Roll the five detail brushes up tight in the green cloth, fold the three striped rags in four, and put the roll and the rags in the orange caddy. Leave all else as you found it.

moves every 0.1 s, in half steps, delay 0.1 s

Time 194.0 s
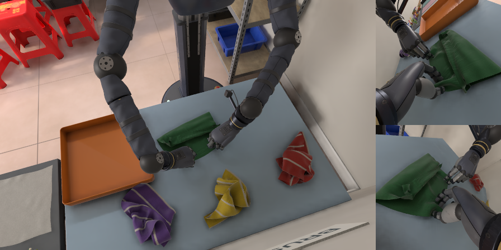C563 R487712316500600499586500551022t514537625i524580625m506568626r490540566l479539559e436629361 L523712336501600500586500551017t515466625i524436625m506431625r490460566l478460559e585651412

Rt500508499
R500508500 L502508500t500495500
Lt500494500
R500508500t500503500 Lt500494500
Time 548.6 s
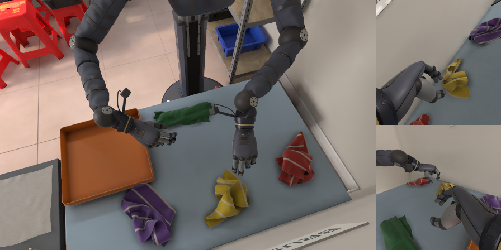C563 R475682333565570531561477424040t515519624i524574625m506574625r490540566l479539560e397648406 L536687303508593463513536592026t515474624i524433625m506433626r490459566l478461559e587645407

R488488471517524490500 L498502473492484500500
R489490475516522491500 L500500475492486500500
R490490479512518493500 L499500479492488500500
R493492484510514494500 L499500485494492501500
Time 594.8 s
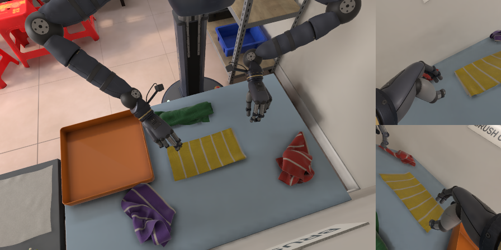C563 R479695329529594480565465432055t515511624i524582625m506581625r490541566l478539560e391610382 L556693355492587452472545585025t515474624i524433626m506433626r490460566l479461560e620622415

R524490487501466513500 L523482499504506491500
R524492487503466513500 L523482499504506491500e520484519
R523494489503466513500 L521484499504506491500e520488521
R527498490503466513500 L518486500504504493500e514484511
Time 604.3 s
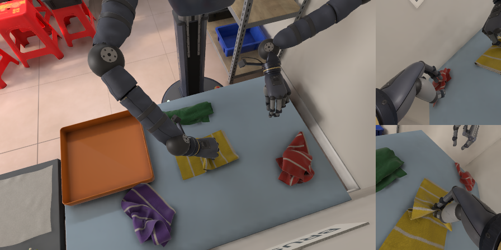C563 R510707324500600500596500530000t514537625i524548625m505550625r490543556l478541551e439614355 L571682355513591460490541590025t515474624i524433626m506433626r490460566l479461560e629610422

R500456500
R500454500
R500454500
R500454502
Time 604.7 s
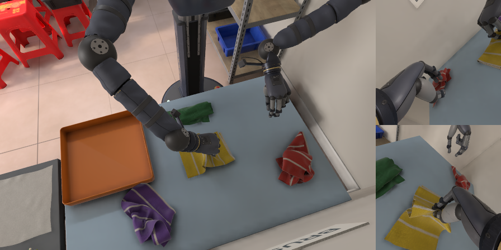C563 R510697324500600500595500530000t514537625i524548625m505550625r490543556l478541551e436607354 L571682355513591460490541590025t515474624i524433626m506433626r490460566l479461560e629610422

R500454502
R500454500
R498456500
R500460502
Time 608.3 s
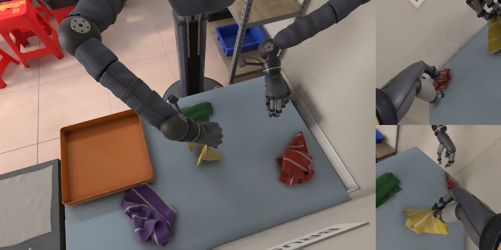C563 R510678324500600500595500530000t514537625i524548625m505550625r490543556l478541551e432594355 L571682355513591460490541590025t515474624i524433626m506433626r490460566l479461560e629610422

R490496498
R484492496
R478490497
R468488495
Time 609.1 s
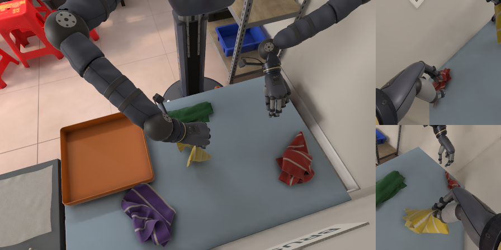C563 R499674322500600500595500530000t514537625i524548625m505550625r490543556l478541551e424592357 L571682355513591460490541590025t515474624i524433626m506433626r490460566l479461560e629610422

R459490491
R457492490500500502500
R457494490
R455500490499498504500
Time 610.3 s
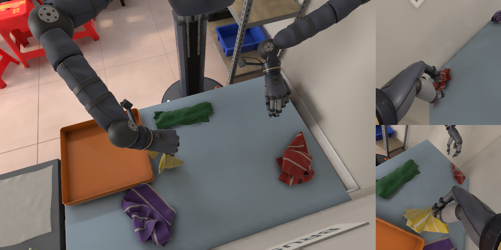C563 R475676316491600497595509530000t514537625i524548625m505550625r490543556l478541551e413592362 L571682355513591460490541590025t515474624i524433626m506433626r490460566l479461560e629610422

R521534507494500515500e533496483
R529532509494500515500e539494480
R533530510494500515500e539498482
R534530512494500515500e534508485
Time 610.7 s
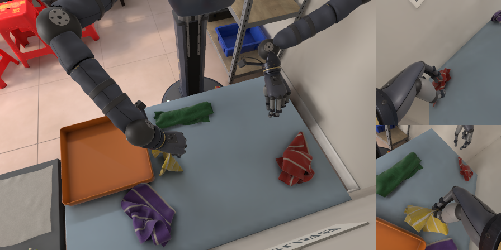C563 R480683317480598493593521529000t514537625i524548625m505550625r490543556l478541551e419591359 L571682355513591460490541590025t515474624i524433626m506433626r490460566l479461560e629610422

R536532514496500516500e536516486
R536530512494500515500e539518484
R535532510494500517500
R535532510494500517500e548512487 Le500500500
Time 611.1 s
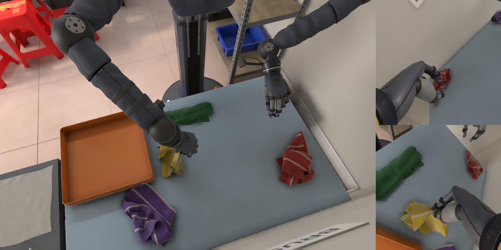C563 R487690319468594490590533528000t514537625i524548625m505550625r490543556l478541551e428594356 L571682355513591460490541590025t515474624i524433626m506433626r490460566l479461560e629610422

R532532512494500517500e546518488 Le500500500
R532534512494500515500e547520490
R533534510494500515500e556520490
R530536511494500517500e553524494
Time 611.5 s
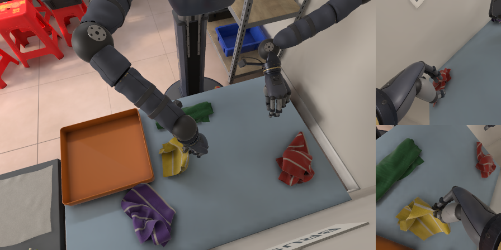C563 R494697321457589486585545527000t514537625i524548625m505550625r490543556l478541551e438597353 L571682355513591460490542590025t515474624i524433626m506433626r490460566l479461560e629610422

R530534511494500517500e557526495
R531534509494500517500
R529532509494498517500
R522530509494500515500
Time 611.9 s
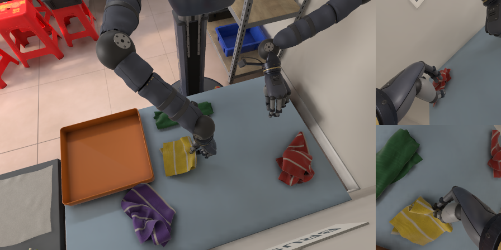C563 R500704323445582483578557525000t514537625i524548625m505550625r490543556l478541551e451602352 L571682355513591460490541590025t515474624i524433626m506433626r490460566l479461560e629610422

R519524506495500511500e536526504
R513518505498500508500e521526505
R508512502499500504500e509522504
Re501508502
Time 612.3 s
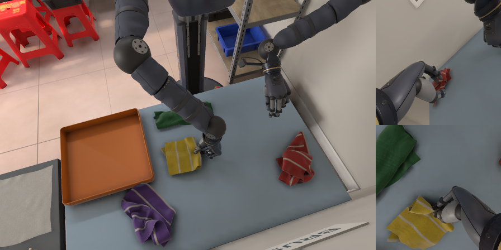C563 R503709325439577481573564523000t514537625i524548625m505550625r490543556l478541551e460608353 L571682355513591460490541590025t515474624i524433626m506433626r490460566l479461560e629610422

hold
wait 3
R500500500t503517494i498496498m500495497r500500501
Rt502508497i499504500m501502499r500500503l500499501
Rt502497499i500512501m501510500r500498509l501498506
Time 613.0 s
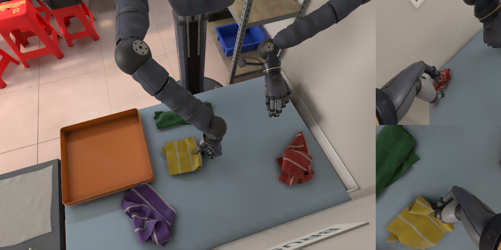C563 R503709324439577481573564523000t514537625i524548625m505550625r490543556l478541551e460609353 L571682355513591460490541590025t515474624i524433626m506433626r490460566l479461560e629610422

R501500502t502493499i501514501m501513500r500499506l501498507
Rt501491500i500515500m500512501
Rt500494500i500508499m500506500r500500502l500500504
Rt500498500i500503499m500501500l500500502
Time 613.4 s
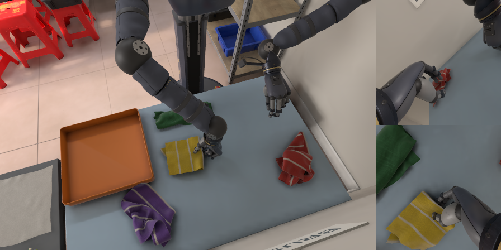C563 R504709325439577481573564523018t515531624i524563626m506564625r490541563l479539558e460609353 L571682355513591460490541590025t515474624i524433626m506433626r490460566l479461560e629610422

hold
Ri500499500r500499502
hold
R502498500
hold
R504498501
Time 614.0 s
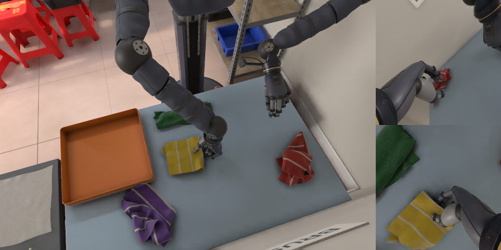C563 R504709325439577481573564523018t515530624i524563625m506563625r490540566l479539560e460609353 L571682355513591460490541590025t515474624i524433626m506433626r490460566l479461560e629610422

R508500502
R511500505
R513498505
R517498506
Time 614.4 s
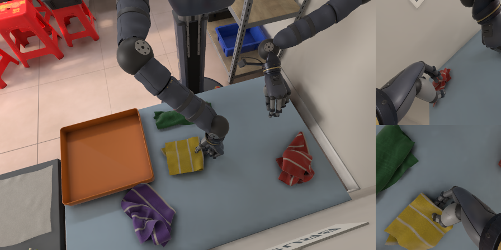C563 R506709325439577481573564523018t515530624i524563625m506563625r490540566l479539560e461609353 L571682355513591460490541590025t515474624i524433626m506433626r490460566l479461560e629610422

R521498507
R521498509e510514502
R523498507e509516504
R521498507e512514503
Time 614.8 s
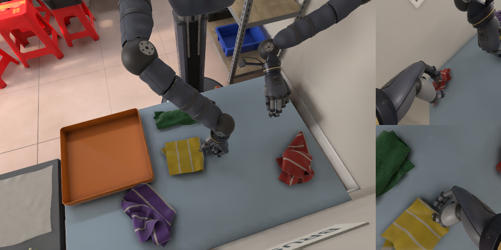C563 R510709327439577481573564523018t515530624i524563625m506563625r490540566l479539560e464610354 L571682355513591460490541590025t515474624i524433626m506433626r490460566l479461560e629610422

R521494507e512504503
R521488509501500496500t500497500i500504500m500503500e506494499
R520478511503500488500
R518464512506500483500i500503500m500503500
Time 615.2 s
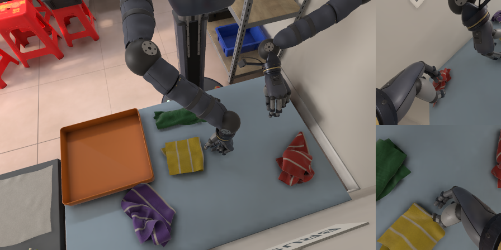C563 R515707329441578481575562524021t515529624i524565625m506565625r490540566l479539560e466611354 L571682355513591460490541590025t515474624i524433626m506433626r490460566l479461560e629610422

R514450511507500477500
R511448515508502473500
R510448517507506471500
R508454518506510473500
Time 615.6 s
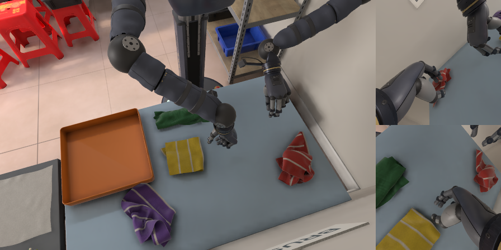C563 R519697332455588486585547525025t515527624i524567625m506567625r490540566l479539560e457606353 L571682355513591460490541590025t515474624i524433626m506433626r490460566l479461560e629610422

R508460518504514472500
R508464518504516472500
R508468518504518474500
R506470518503518476500
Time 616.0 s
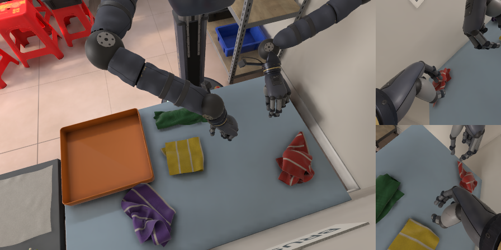C563 R521689336474596492595527517025t515527624i524567625m506567625r490540566l479539560e444603353 L571682355513591460490541590025t515474624i524433626m506433626r490460566l479461560e629610422

R506472518503516476500
R505476515503514480500
R504484511503510486500
R503490507502506492500
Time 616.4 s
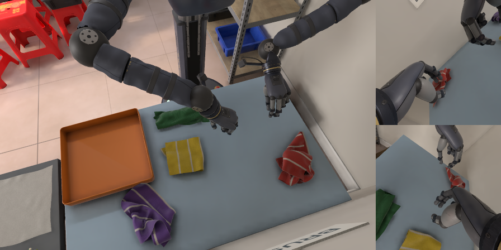C563 R523683340489599497599511506025t515527624i524567625m506567625r490540566l479539560e434602354 L571682355513591460490541590025t515474624i524433626m506433626r490460566l479461560e629610422

hold
R500500500
hold
hold
R497500497t500495500i500505500m500505500 L496502499502504499500t500504500i500496500m500496500
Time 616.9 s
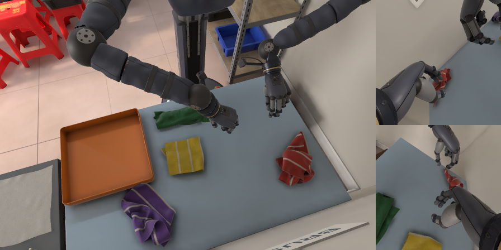C563 R523682340491600497599509504025t515527624i524567625m506567625r490540566l479539560e433602355 L571682355513591460490541590025t515474624i524433626m506433626r490460566l479461560e629610422

R494502492500500498500t500490500i500510500m500510500 L490502498504508499500t500510500i500490500m500490500
R490504483500498498500 L480504497507516497500
R485504476500498498500 L472506496509522496500
R480506471501498496500 L466506494511528496500
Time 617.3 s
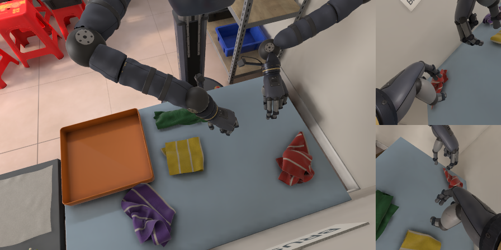C563 R522683338492600497600508505042t515518624i524576625m507576625r490540566l479539560e432603355 L568683355511592462499538593043t515482624i524424626m507424626r490460566l479461560e629609421

R477506468501496496500 L463508493513532497500e490472479
R477506468501496496500 L461508491515532495500e485472474
R477506466501496496500 L461508493515534495500e488480481
R477508466501496496500 L461508493515534497500e488486483
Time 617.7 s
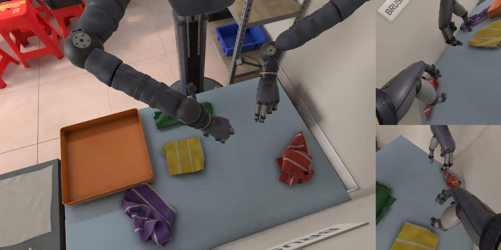C563 R517684331495600498600505508044t515517624i524577625m507577625r490540566l479539560e429606356 L559685353506595470522528594045t515483624i524423626m507423626r490460566l479461560e626604417

R479508466500496498500 L459510493515534497500e481484475
R479506466500496498500 L459510493515534495500
R479506466501496496500 L459508493515534495500
R477508466501496496500 L459508493515532495500
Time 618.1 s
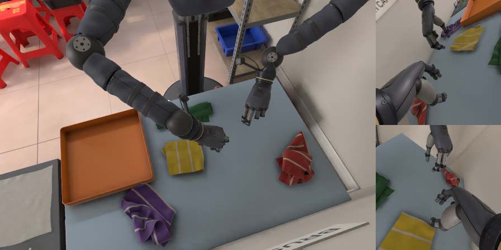C563 R513686323497600499599503511045t515517624i524577625m507577625r490540566l479539560e427609357 L550688352503598480546516587045t515483624i524423626m507423626r490460566l479461560e622600411

R477508468501496496500 L459508491515532497500
R480508471 L456510488513532497500
R485512476500498498500 L452512487511532496500
R490516483 L446514484509532498500
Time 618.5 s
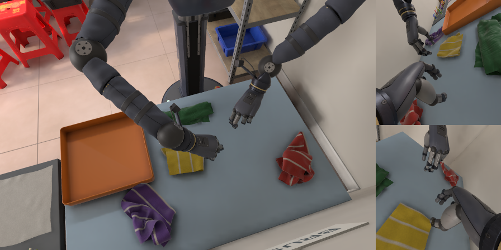C563 R508688317500600499599500513045t515517624i524577625m507577625r490540566l479539560e428613358 L541690350502599490566506574045t515483624i524423626m507423626r490460566l479461560e612591402

R490518490 L443514479506532499500
R493520494 L442516476504530501500
R495520495 L440516476504530501500
R495522495 L438518475504530501500
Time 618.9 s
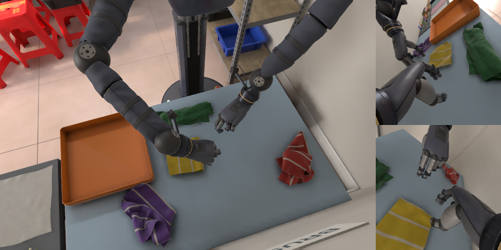C563 R506692314500600500599500514045t515517624i524577625m507577625r490540566l479539560e429616358 L528694346501600494582503557045t515483624i524423626m507423626r490460566l479461560e595587392

R495522497 L438516475502530500500e412506473
R495522497 L438518475504530499500e423524480
R497520495 L440518476504530499500e438540486
R497520495 L441518478504530501500e443548489
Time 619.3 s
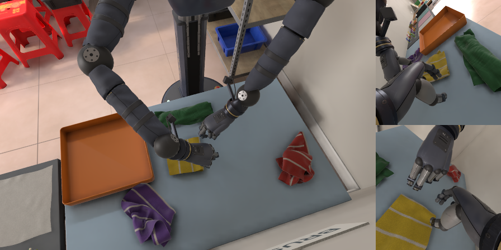C563 R505697313500600500599500514045t515517624i524577625m507577625r490540566l479539560e430618359 L515697340501600497593500536045t515483624i524423626m507423626r490460566l479461560e575589386

R497520495e506506501 L443516479502528500500e448552494
R497522497e510512500 L453518481502522500500e457554498
R497522497 L464520486502516500500e470552503
R498522500 L479522491500510500500e481544504
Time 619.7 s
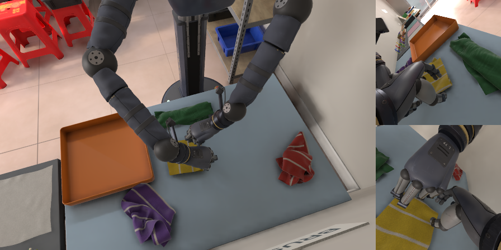C563 R504701312500600500599500514045t515517624i524577625m507577625r490540566l479539560e432621359 L503701336500600500598500518045t515483624i524423626m507423626r490460566l479461560e564599384

R500522500 L491522496500506500500e489538504
R500522500 L498520500
R500522500 L500522502
R500520500 L500520500
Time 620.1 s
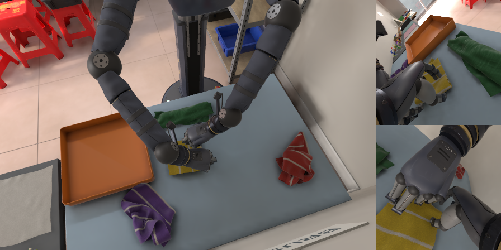C563 R504706312500600500599500514045t515517624i524577625m507577625r490540566l479539560e434624360 L501706335500600500599500514045t515483624i524423626m507423626r490460566l479461560e561608385

R502518500 L500518500e501524504
R500514500 L500514500e505520505
R500508500 L502508500e505514503
hold
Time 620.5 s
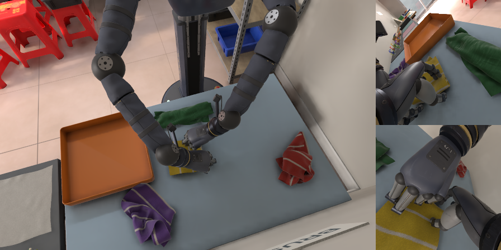C563 R504710312500600500599500514045t515517624i524577625m507577625r490540566l479539560e436626360 L501710335500600500599500514045t515483624i524423626m507423626r490460566l479461560e561613386

hold
hold
L500502500
R500502500 L500502500
L500504502
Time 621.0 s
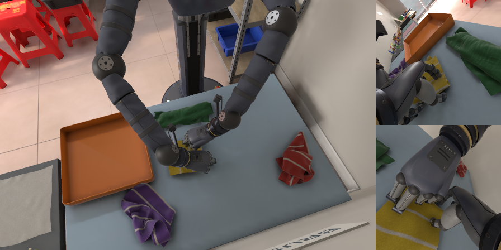C563 R504710312500600499599500514045t515517624i524577625m507577625r490540566l479539560e436626360 L502710335500600500599500514045t515483624i524423626m507423626r490460566l479461560e561613387

R501504502 L500504500
hold
R500504500
Rt500505500i500495500m500495500 Lt500494500i500505500m500506500
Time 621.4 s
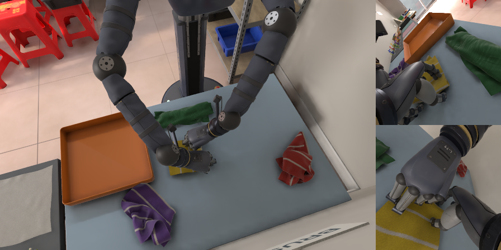C563 R504711312500600499599500514045t515517624i524577625m507577625r490540566l479539560e437627360 L501711335500600500599500514045t515483624i524423625m507423626r490460566l479461560e561614387

L500502500
Li500505500
Rt500504500i500495500m500495500 Lt500496500i500505500m500506500
R500502500m500495500 Lt500497500i500505500m500506500
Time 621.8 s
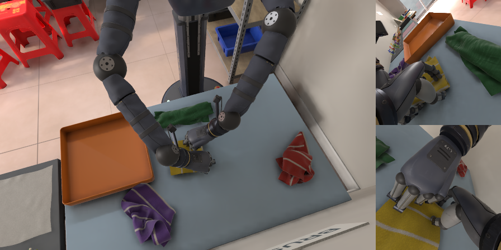C563 R504711312500600499599500514035t515522624i524572625m506572625r490540566l479539560e437627360 L501711335500600500599500514034t515478624i524428626m506429626r490460566l479461560e561614387

R500504500t500503500i500496500 Lt500497500i500506500m500506500
R500504500t500503500i500495500m500495500 L500502500t500496500i500506500m500506500
R500504500t500503500m500495500 L500504500t500496500i500506500m500506500
R500506502t500504500i500495500 Lt500496500i500506500m500506500
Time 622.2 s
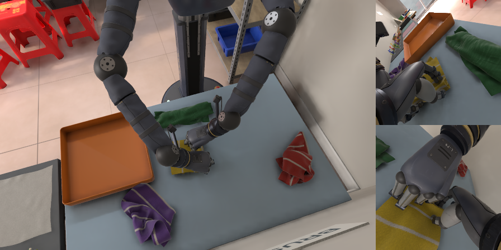C563 R504712312500600499599500514027t515524624i524566625m506566625r490540566l479539560e437627360 L501711335500600500599500514024t515474624i524435626m507436626r490460566l479461560e561615387

Ri500495500m500495500 Lt500496500i500506500m500506500
R500506500t500504500i500495500m500495500 Lt500495500i500506500m500506500
Rt500504500i500495500m500495500 L502504500t500495500i500506500m500506500
Rt500505500i500495500m500495500 Lt500495500i500507499m500507499
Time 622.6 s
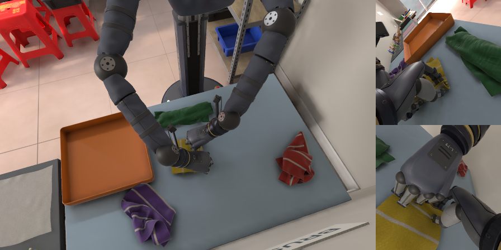C563 R504712312500600499599500514019t515526624i524561625m507560625r490540566l479539560e437628360 L501711335500600500599500514013t515470625i524441626m507443626r490460566l479461560e561615387

Rt500506500i500494500m500495500 Lt500494500i500507499m500507499
Rt500507500i500494500m500494500 Lt500494499i500507499m500507499
R500506500t500502500i500493500m500494500 L500506500t500493500m500506500
Rt500501499i500492499m500494499 Lt500497499i499506499
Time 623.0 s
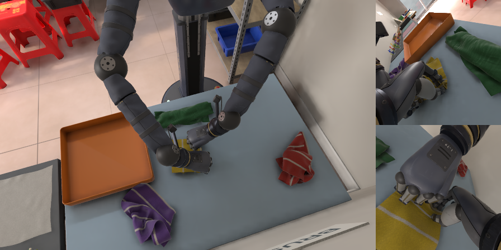C563 R504711312500600499599500514013t515528625i524556626m507555626r490540566l479539560e438627360 L501711335500600500599500514005t515468625i524447626m507449626r490460566l479461560e561615387

R498506500i499491498m500493499 Lt500495499i499502500m499503499
Rt500506499i499495499m499498499 L502506500t500487497i498505499m499506497r500500499l500500499
Rt501512498i498495498m499497498r500500499l500500499 Lt501481494i498507497m498509495r500500497l500500497
Rt501517496i498494497m499495496r500500497l500500497 Lt502479494i498508497m499510495
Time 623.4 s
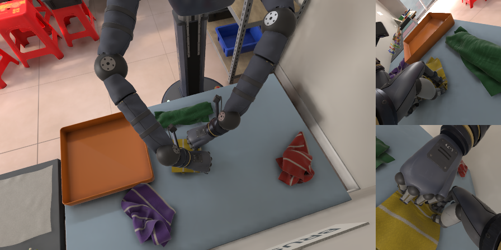C563 R504711312500600499599500514008t515527625i524550626m506551626r490540566l479539560e438628360 L501711335500600500599500514003t515468626i524449626m507451626r490460565l479461559e561615387

Rt501519495i498493497m499493496l501500497 L500504500r500500497
Rr500500497 Lt502480494r500500497l501500498
Ri498494498r500500497l501501498 Lm497509495l501499498
Rt501517495m500494498l500500498 Lr500500497l501499498
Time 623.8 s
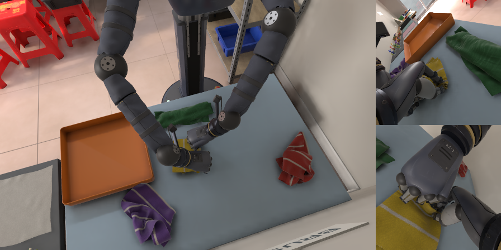C563 R504711313500600500599500514002t515531625i524547625m506549624r491540563l479539557e437628360 L501710335500600500599500514001t515467625i524450626m508451626r490460562l479460556e561614387

Rr500500497l500500498 Li497509497r500500497l500500498
Rr500500497l500500498 Ll500500498
Rt501517495i497493497l500501498 Lr500499497l500500498
R499508498m499494497r499501497l500501498 Ll500499498
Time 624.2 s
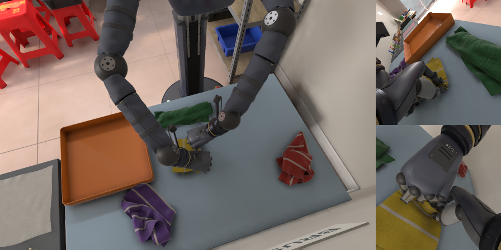C563 R504711312500600499599500514002t515532625i524548625m506549625r491540559l479540554e437628360 L501711335500600500599500514001t514467625i524451625m507451626r491460559l479460553e561614387

Rl500501498
R497506497 Lr499499499l500499499
R497506497i498493497r500501499l500501499 Lr499499499l500499499
Rl500501499
Rr500502499 Lr500498499
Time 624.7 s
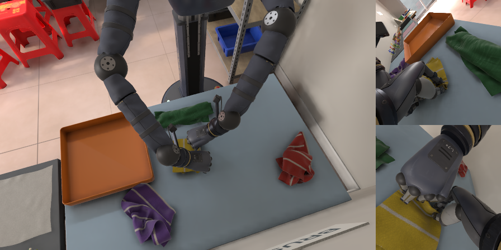C563 R504711313500600500599500514002t515532625i523548625m506548625r490541557l478541552e438628360 L501711335500600500599500514001t514467625i524451625m507451626r490459556l478458551e561614387

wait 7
L501508502
hold
hold
R497500497 L500502500
R497494497 L498496501
R495488497 L498490501e509492498
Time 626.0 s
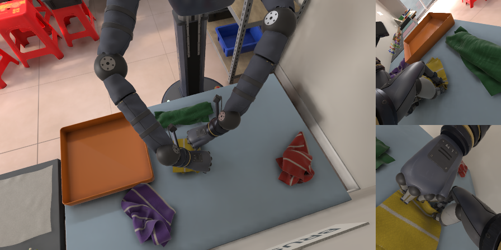C563 R504711313500600500599500514001t515532625i523547625m506548625r490543556l478542551e437627360 L501710335500600500599500514001t514467625i524451625m507451626r490457556l478458551e561614387

R494480499500498500500 L496480501e513490497
R494470499 L494472501e513482497
R494462499 L494466501e513476497
R492462498 L492464500e511478496
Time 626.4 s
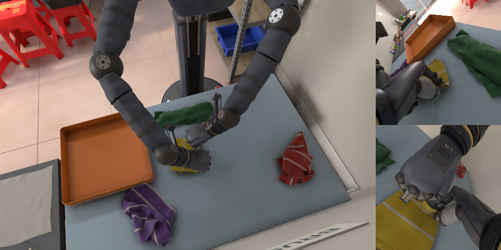C563 R503707312500600500599500515000t515532625i523547624m506548624r490543556l478542551e434625360 L500707335500600500599500514000t514466625i524451625m507451626r490457556l478458551e563611386

R488462497502498500500 L488462499e507480496
R486464497 L484464498502498500500e503482497
R484464496 L482466498e502484499
R480466497500498500500 L480466499500498500500e502486499
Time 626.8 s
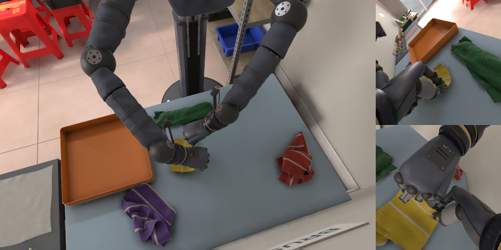C563 R501699312500600500599500515000t515532625i523547624m506547624r490543556l478542551e430620359 L498699335500600500599500515000t514466625i524451625m507451626r490457556l478458551e565607385

R478466497500496500500 L478466497500498500500e500486500
R478466497 L476466497500496500500e496484499
R478466497500498500500 L474468498e492488498
R479466495500496500500 L474468496500498500500e490492498
